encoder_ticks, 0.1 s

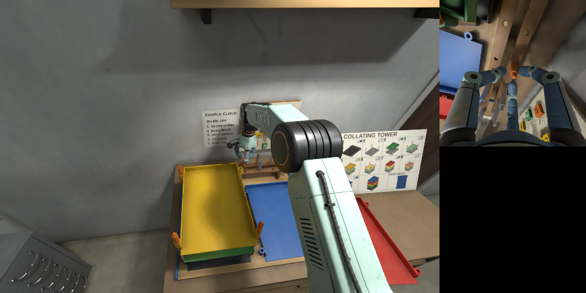R joints 0 44 61 0 66 11, 622 2 136, 0 0 -100, 98 -18 0, 26, tips 0 -21 147, 18 11 147, -19 11 146. Torso joints 253. Base. Head -8 40. Camera 57 199 710, 75 -10 -65, -13 -99 0
2046,2545,2745,2048,2797,2170,26,0,-21,147,18,11,147,-19,11,146,253,0,0,2048,1962,2508

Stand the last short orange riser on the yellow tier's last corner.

2045,2560,2752,2048,2776,2170,19,0,-16,147,14,8,147,-15,9,146,253,0,0,2048,1961,2509
